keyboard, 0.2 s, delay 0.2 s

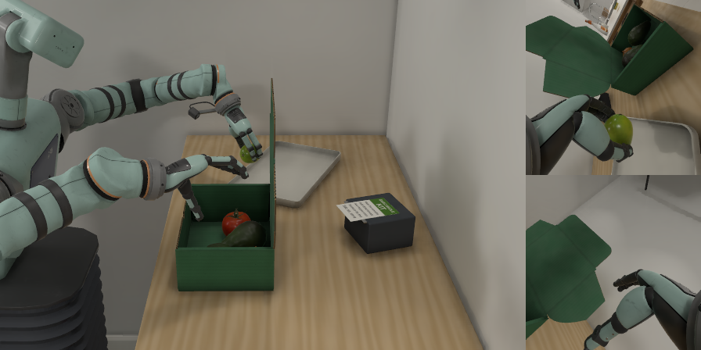R -71 508 990, 58 76 27, 69 -64 33, 81, tips 13 -10 103, 18 89 104, 3 90 105. L -29 657 1494, 33 94 6, -47 11 87, 40, tips 12 -10 104, 18 -64 105, 3 -62 105. Base. Camera 1627, 0 43 90, 100 0 0

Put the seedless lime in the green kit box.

L> a20 r12 s48 i2 e7 j1 x15
